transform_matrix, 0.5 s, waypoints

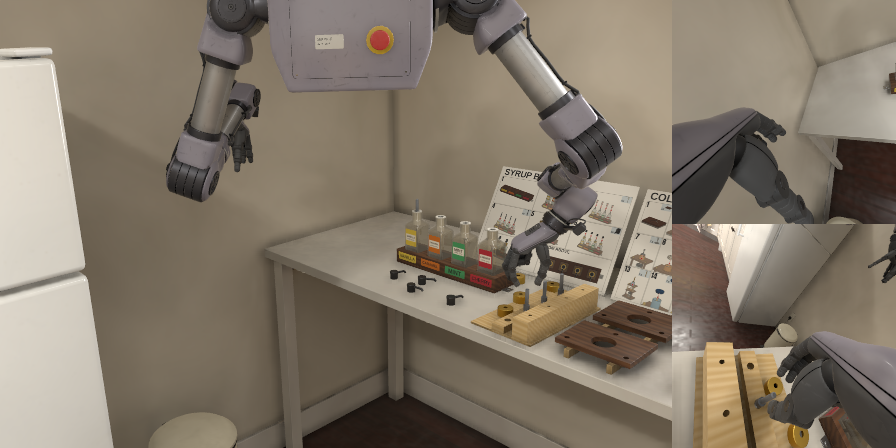R 218 -384 105, 0 0 -100, 1 100 0, 34, tips 15 22 124, 23 71 125, 5 71 125, -11 40 66, -27 38 60. L 430 331 356, 0 0 -100, -100 0 0, 96, tips 15 12 123, 26 -105 124, 5 -106 125, -16 -106 122, -40 -102 103. Base. Camera -1281 -78 703, 95 9 -29, 8 -100 -4
right matrix: -1.000 0.006 0.004 0.218 0.006 1.000 0.003 -0.384 -0.004 0.003 -1.000 0.105; gripper: 0.034; thumb: 0.015 0.022 0.124; index: 0.023 0.071 0.125; middle: 0.005 0.071 0.125; ring: -0.011 0.040 0.066; little: -0.027 0.038 0.060
left matrix: 0.000 -1.000 0.000 0.430 -1.000 0.000 0.001 0.331 -0.001 0.000 -1.000 0.356; gripper: 0.096; thumb: 0.015 0.012 0.123; index: 0.026 -0.105 0.124; middle: 0.005 -0.106 0.125; ring: -0.016 -0.106 0.122; little: -0.040 -0.102 0.103
base: 0.000 0.000 0.000

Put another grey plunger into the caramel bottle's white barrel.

right matrix: -1.000 -0.001 0.000 0.219 -0.001 1.000 -0.004 -0.387 0.000 -0.004 -1.000 0.077; gripper: 0.024; thumb: 0.015 0.027 0.124; index: 0.022 0.064 0.126; middle: 0.005 0.065 0.125; ring: -0.012 0.040 0.066
left matrix: 0.000 -1.000 0.000 0.430 -1.000 0.000 0.000 0.331 0.000 0.000 -1.000 0.356
